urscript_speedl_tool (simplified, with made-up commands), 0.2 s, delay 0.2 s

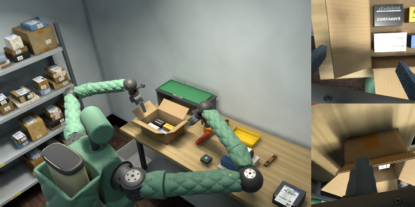R 87 1134 1470, -41 82 40, -70 0 -72, 0. L -244 1115 1698, 18 98 13, 50 3 -86, 110. Base. Camera 1305, -7 54 84, 99 12 0

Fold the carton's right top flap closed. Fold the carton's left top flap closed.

right: speedl(in_tool([-0.114, 0.000, 0.051, 0.00, 0.00, 0.00]), a=5)
right: rq_move(254)
left: speedl(in_tool([-0.015, -0.014, 0.053, 0.07, 0.07, -0.47]), a=5)
left: rq_move(0)
set_base([0.000, 0.000, 0.00])
